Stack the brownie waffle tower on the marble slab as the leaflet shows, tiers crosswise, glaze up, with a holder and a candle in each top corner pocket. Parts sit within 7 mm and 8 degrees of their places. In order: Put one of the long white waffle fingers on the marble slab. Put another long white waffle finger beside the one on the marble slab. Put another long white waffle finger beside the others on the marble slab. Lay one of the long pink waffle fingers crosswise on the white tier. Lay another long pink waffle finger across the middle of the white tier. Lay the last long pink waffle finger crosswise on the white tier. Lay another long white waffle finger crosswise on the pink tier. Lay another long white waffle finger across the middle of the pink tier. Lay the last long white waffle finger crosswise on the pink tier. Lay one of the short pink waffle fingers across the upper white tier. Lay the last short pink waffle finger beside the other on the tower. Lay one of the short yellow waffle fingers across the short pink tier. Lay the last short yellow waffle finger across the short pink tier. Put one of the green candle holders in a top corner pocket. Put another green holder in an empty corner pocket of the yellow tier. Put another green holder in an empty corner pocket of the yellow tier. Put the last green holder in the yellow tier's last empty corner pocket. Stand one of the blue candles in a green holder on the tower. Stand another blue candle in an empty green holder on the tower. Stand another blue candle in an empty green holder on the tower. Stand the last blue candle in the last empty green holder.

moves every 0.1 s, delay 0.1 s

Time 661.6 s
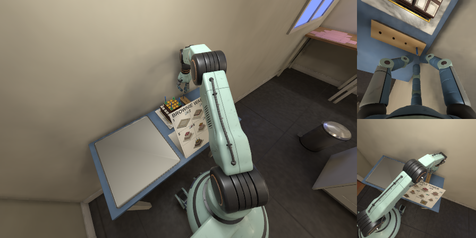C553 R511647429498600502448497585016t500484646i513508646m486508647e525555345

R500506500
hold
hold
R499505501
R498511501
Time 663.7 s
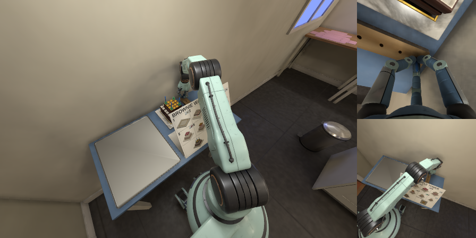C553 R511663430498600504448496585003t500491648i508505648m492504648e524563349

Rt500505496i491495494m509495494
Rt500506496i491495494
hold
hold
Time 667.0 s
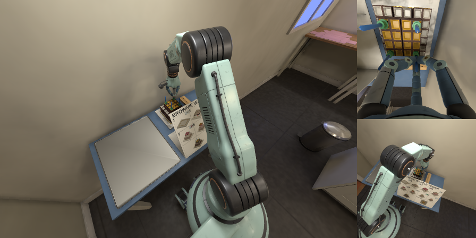C553 R492636404500600502482498598001t500491646i508504646m493504647e517534328

hold
hold
Ri493496496m506496496
Rt500502499i497498499m503498499
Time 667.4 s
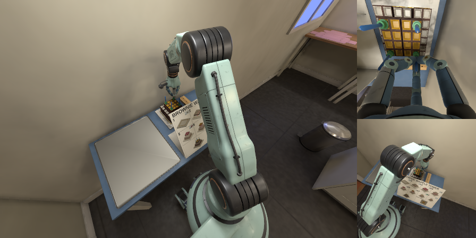C553 R492635404500600502482498598001t500491646i508504646m493504646e517534328

Rt500499500i501500500m499500500
Rt500497500i502501500m498501500
Rt500496500i504502500m496502500
Rt500495500i505503500m495503500
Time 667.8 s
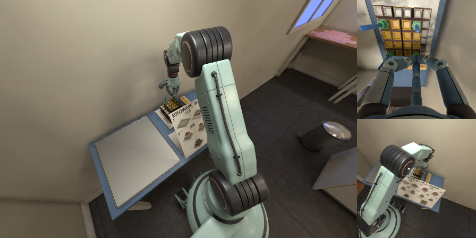C553 R492635404500600502482498598005t500489647i509504647m492504646e517534328

Ri504503500
Rm497502500
hold
hold
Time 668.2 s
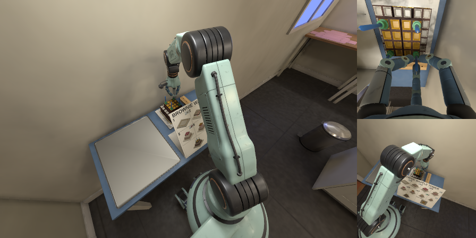C553 R492635404500600502482498598015t500484647i514507646m487507646e517534328

R500491500
R500480500
R500472500
R500468500t500494500i505503500m494504500
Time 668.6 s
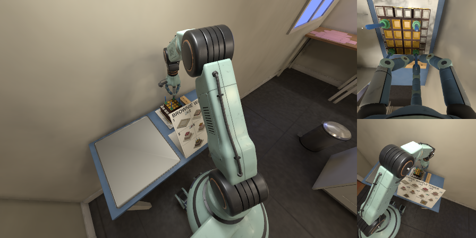C553 R492631404500600502482498598016t500484647i514508646m486508646e518533327

R500465500t500491500i508505500m492505500
R501463499499500500500
R502458497
R504455495498500500500
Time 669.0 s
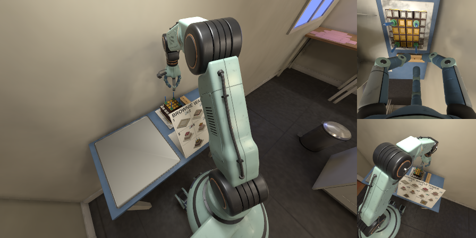C553 R493616404499600502482498598031t500476647i520511646m480512646e519529323

R508467490
R511485486
R508495490499500500500
hold
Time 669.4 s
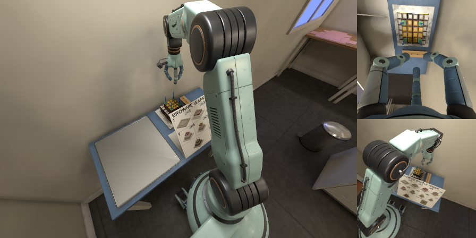C553 R496602399499600501482499598034t500475647i522513646m478512646e522523317

hold
hold
hold
hold
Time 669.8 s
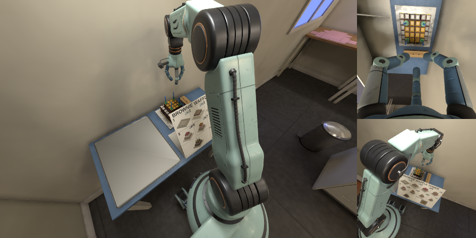C553 R496602399499600500482500598034t500475647i522513646m478512646e522523317

hold
hold
hold
hold
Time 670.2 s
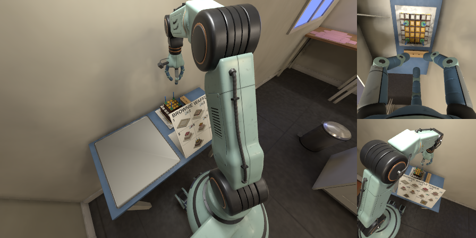C553 R496602399499600500482500598034t500475647i522513646m478512646e522523317

hold
hold
hold
hold
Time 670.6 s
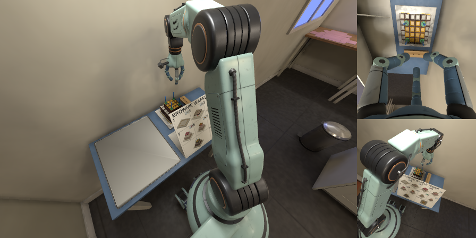C553 R496602399499600500482500598034t500475647i522513646m478512646e522523317

done
